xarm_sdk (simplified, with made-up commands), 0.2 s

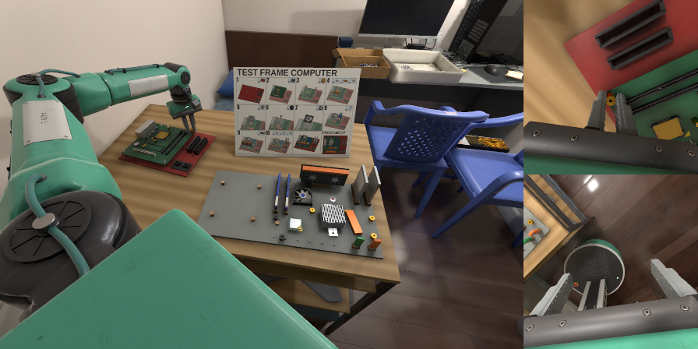R 442 -235 284, 0 0 -100, 0 -100 0, 110. L 502 740 44, 0 -1 -100, -96 29 -1, 13. Base. Head 40 47. Camera 115 52 577, 52 44 -73, 64 -77 0
right.set_servo_cartesian([441.6, -235.3, 283.7, 180.0, 0.1, 0.0])
right.set_gripper_position(850)
left.set_servo_cartesian([502.5, 740.0, 43.8, -179.7, -0.3, -106.6])
left.set_gripper_position(102)
base.move(0.0, 0.0, 0.0)
head.move(39.9, 47.1)

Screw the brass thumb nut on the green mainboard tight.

right.set_servo_cartesian([441.6, -235.0, 283.8, 180.0, 0.1, 0.0])
left.set_servo_cartesian([502.6, 740.2, 43.3, -179.7, -0.4, -102.6])
left.set_gripper_position(218)
base.move(0.0, 0.1, 0.0)
